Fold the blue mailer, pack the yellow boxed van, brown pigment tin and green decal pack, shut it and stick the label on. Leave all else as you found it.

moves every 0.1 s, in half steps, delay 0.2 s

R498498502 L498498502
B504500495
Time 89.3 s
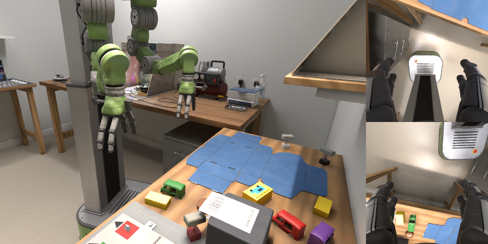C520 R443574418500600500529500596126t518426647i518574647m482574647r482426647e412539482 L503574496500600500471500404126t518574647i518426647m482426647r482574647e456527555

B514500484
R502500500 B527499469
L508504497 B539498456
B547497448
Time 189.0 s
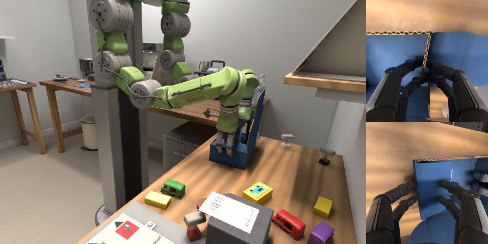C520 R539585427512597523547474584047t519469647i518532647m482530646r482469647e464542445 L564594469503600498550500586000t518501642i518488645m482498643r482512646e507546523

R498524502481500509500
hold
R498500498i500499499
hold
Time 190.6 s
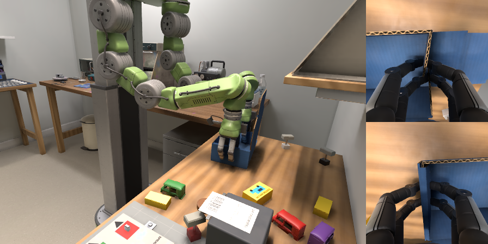C520 R539594425500600500546500589004t518489641i518509640m482509640r482490641e467542449 L564596469503600498550500586000t519501642i518488645m482498643r482512646e507547523

R496500494
R496500498t500516492i500479489m500477488r500525485
R498502500
hold
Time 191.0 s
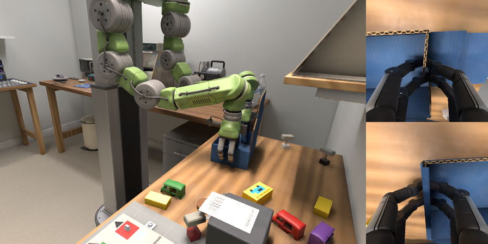C520 R539594423500600500547500589004t518490642i518509642m482510642r482491643e466543448 L564596469503600498550500586000t519501642i518488645m482498643r482512646e507547523

hold
R498500502
hold
hold
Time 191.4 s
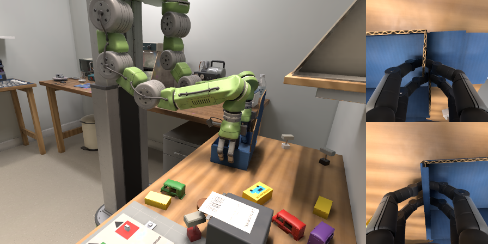C520 R539594423500600500546500589003t518490643i518509642m482510642r482491643e466543448 L564596469503600498550500586000t519501641i518488645m482498643r482512646e507547523

R498498500
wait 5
R496498500
hold
hold
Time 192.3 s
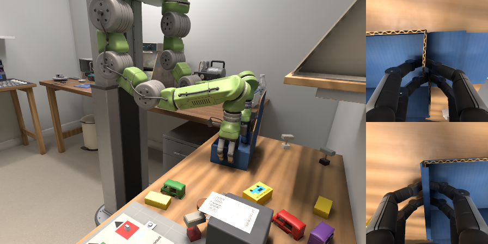C520 R538594423500600500546500589003t518490643i518509642m482510642r482491643e466543448 L564596469503600498550500586000t519501641i518488645m482498643r482512646e507547523

hold
Rt500508496i500489495m500488494r500514493
Rt500501500i500499500m500499500r500501500
Rt500499500i500501500m500501500r500499500
Rt500499500i500501500m500501500r500499500
Rt500498500i500501500m500501500r500499500
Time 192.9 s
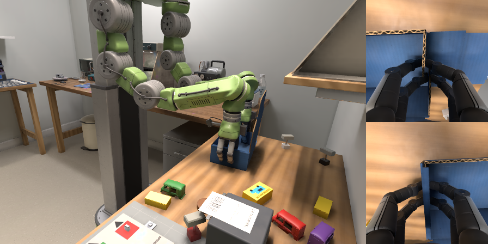C520 R538594423500600500547500589006t518489643i518511643m482512643r482490643e466543448 L564596469503600498550500586000t519501641i518488645m482498643r482512646e507547523

Rt500498500i500502500m500502500r500498500
Rt500488502i500512502m500511502r500487502
Rt500488502i500514503m500513503r500485502
Rt500490502r500488502
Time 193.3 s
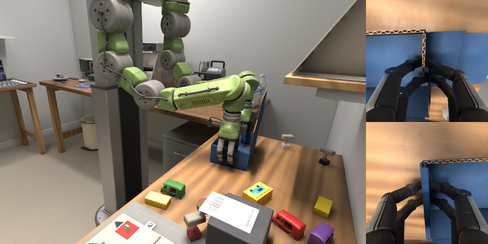C520 R538594423500600500546500589011t518486643i518513643m482514643r482487644e466543448 L564596469503600498550500586000t519501641i518488645m482498643r482512646e507547523

Rt500495502i500506502m500506502
Rt500497501i500503501m500503501r500497501
hold
hold
Ri500501500m500501500
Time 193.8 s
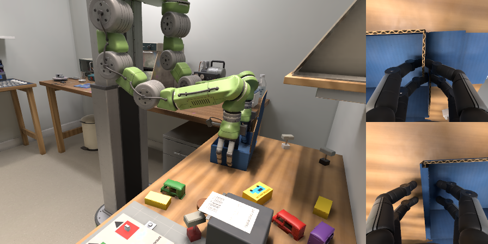C520 R538594423500600500546500589038t518473646i518527646m482527647r482473646e466543448 L564596469503600498550500586000t519501641i518488645m482498643r482512646e507547523

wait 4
R498482500
R498450500
R498432498e510464495 Le502502498
R496432494
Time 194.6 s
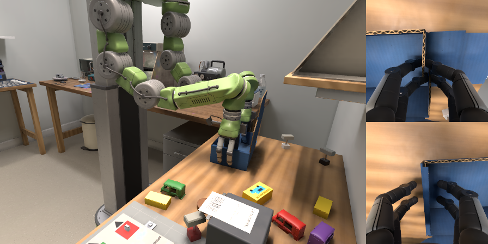C520 R538592423500600500546500589039t518472646i518528646m482528647r482472646e466542448 L564596469503600498550500586000t519501641i518488645m482498643r482512646e507547523

R491448485
R484472471
R484490471
hold
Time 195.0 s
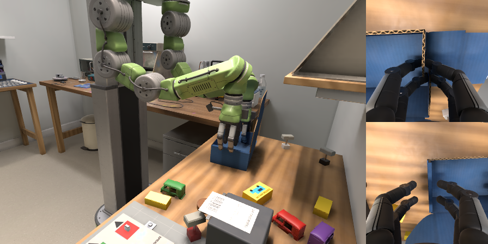C520 R537579420500600500546500589039t518472646i518528646m482528647r482472646e467536447 L564596469503600498550500586000t519501641i518488645m482498643r482512646e507547523

hold
R498498502
hold
R502504500500498500500 Le502512498
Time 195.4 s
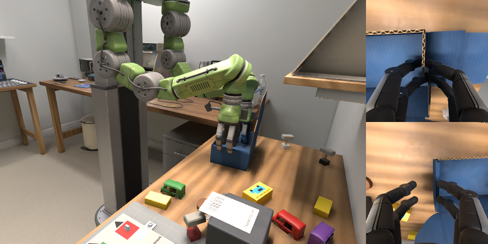C520 R535578417500600500546500589039t518472646i518528646m482528647r482472646e466535446 L564596469503600498550500586000t519501641i518488645m482498643r482512646e507547523

R508514497500496500500
R508518495500496500500
R504514498
R498514500500498500500
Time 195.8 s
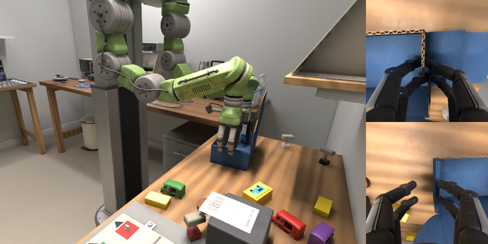C520 R537580417500600500545500589039t518472646i518528646m482528647r482472646e467536446 L564596469503600498550500586000t519501641i518488645m482498643r482512646e508549523

R496518500
R496524498i500501501
R494528498m500502501
R494530498i500502502m500503502
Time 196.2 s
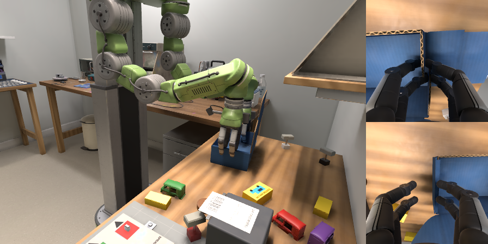C520 R537582417501600501543499590038t518472646i518527645m482526645r482472646e468537445 L564596469503600498550500586000t519501641i518488645m482498643r482512646e508549522

hold
Ri500503503m500504503
hold
Ri500504503m500505504
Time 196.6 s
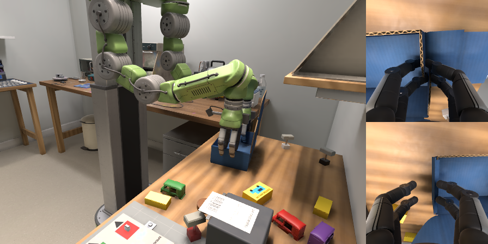C520 R537582417502600501543498590038t518472646i518526645m482526645r482472646e468538445 L564596469503600498550500586000t519501641i518488645m482498643r482512646e508548522

R494514498i500504503
R494492498m500506504
R491480513502502502500i500504502
R483478535510500495500i500501501m500502501
R477496544514500493500i500498499m500498498
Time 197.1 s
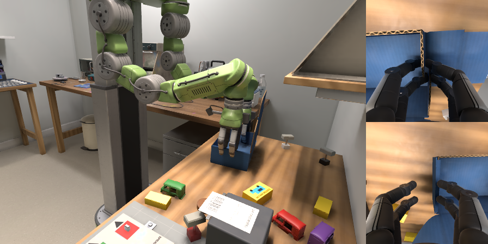C520 R537581417501600501544499590041t518472646i518529647m482529648r482472646e468537445 L564596469503600498550500586000t519501641i518488645m482498643r482512646e508549522

R481526535512500495500m500497498
R489550521508500497500
R497564508
R500554502
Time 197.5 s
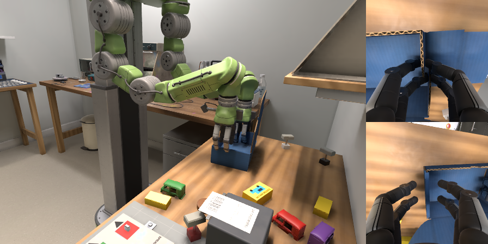C520 R534581424505599509544490589040t518472646i518529647m482529647r482472646e462540447 L564596469503600498550500586000t519501641i518488645m482498643r482512646e508549523

hold
R498502500
R496498502
hold
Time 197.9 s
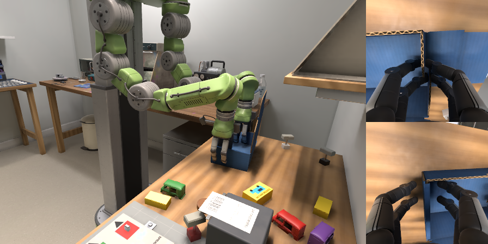C520 R534592425505599511543488589040t518472646i518528647m482529647r482472646e461544448 L564596469503600498550500586000t519501641i518488645m482498643r482512646e508549522

hold
Rt500502500i500496499m500497499r500502500 Lm500504496
Rt500505500i500494499m500494499r500505500 L500498500
Rm500495500
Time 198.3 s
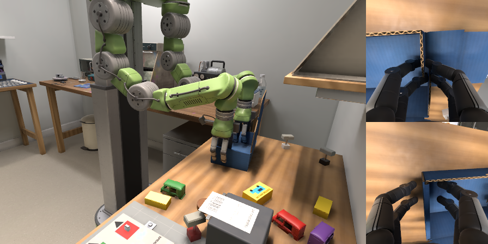C520 R533592426505599511543488589040t518472646i518528647m482529647r482472646e461544448 L564596469503600498550500586000t519501641i518488645m482498643r482512646e508549522

Rt500504500i500496500m500496500r500504500 Lm500509494r500489495
Rt500504500i500496500m500496500r500504500 Lm500514492
Rt500504500i500496500m500496500r500504500 Li500515494
Rt500504500i500496500m500496500r500504500
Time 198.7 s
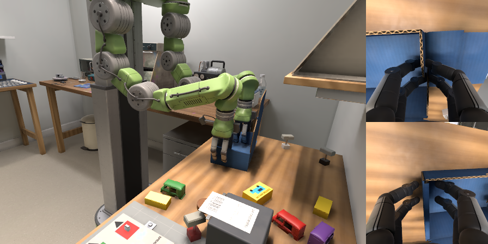C520 R534592426505599511543488589029t518478646i518523646m482523646r482477646e461544448 L564596469503600498550500587000t519501641i518488645m482495643r482509645e508549522

Rt500504500i500496500m500496500r500504500
Rt500504500i500496500m500496500r500504500
Rt500504500i500496500m500496500r500504500
Rt500505500i500496500m500496500r500504500 Lt500492495i500511495m500504498r500492496
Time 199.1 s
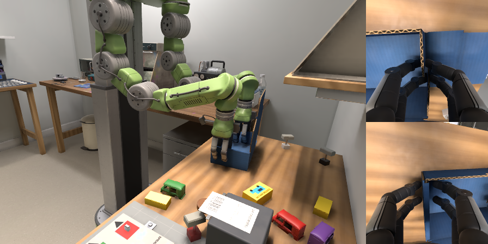C520 R534592425505599511543488589019t518483646i518518646m482519646r482482646e461544448 L564596469503600498550500587000t519501641i518488645m482496642r482510645e508549522

R498502500t500499500i500496500m500496500r500504500 L498496502t500497499i500504499m500501500r500497499
R498504500i500496500m500496500r500505500 Lt500501500i500499500m500499500r500501500
R498502500504500498500i500496500m500496500r500505500 L498494500t500501500i500499500
R498500498510500495500i500496500m500496500r500499500 L498488500t500502500i500498500m500499500r500502500
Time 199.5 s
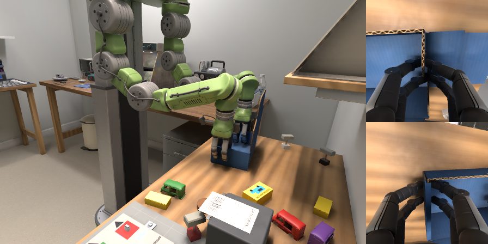C520 R533592425505599511543488589011t518486647i518513646m482514646r482486646e460544448 L564596469503600498550500587000t519502642i518487645m482495643r482510645e508548522

R496500496512500495500i500501500m500495500 L494464502500496500500t500502500i500498500m500498500r500502500
R496500494510500495500t500506498i500492497m500493497r500509497 L490440507502492502500t500508501i500494500m500493501r500506500
R496500494512500493500t500516493i500478488m500479488r500525488 L489428509502492504500t500516503i500488501m500485503r500511501
R496500494514500493500t500524487i500467479m500467478r500537478 L493428517498492506500t500522504i500484501m500479503r500516501
